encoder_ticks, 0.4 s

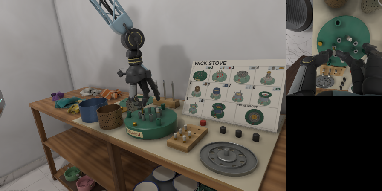R joints -11 37 -12 113 16 31 -38, 674 17 150, 3 2 -100, 91 42 4, 6, tips 0 -17 175, 30 95 176, 0 13 177, -30 95 176. Torso joints 598. Camera 294 -674 419, 47 83 -28, 85 -52 -12
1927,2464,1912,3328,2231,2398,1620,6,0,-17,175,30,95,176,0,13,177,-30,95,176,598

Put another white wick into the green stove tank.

1934,2483,1922,3330,2238,2374,1614,0,0,-6,171,30,95,176,0,-5,170,-30,95,176,598
